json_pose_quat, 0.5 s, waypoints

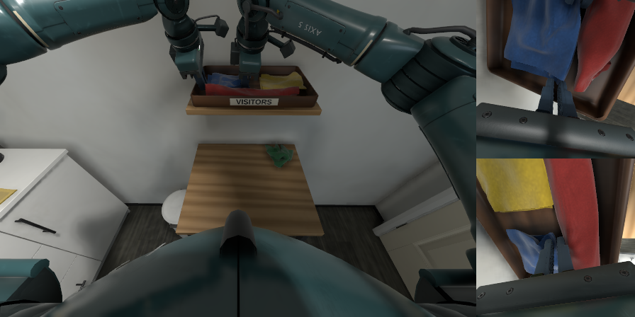R 592 -18 392, 41 9 -91, -91 0 -41, 8. L 591 105 395, 40 -10 -91, -92 0 -40, 8. Base. Head 0 48. Camera 108 0 596, 67 0 -74, 0 -100 0
{"right": {"position": [0.592, -0.018, 0.392], "rotation": [0.177, -0.697, 0.686, -0.117], "gripper": 0.008}, "left": {"position": [0.591, 0.105, 0.395], "rotation": [0.111, -0.686, 0.697, -0.179], "gripper": 0.008}, "base": [0.000, 0.000, 0.000], "head": [0.001, 0.838]}

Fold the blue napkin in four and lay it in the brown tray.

{"right": {"position": [0.594, -0.020, 0.398], "gripper": 0.015}, "left": {"position": [0.592, 0.107, 0.401], "gripper": 0.016}, "head": [0.003, 0.836]}
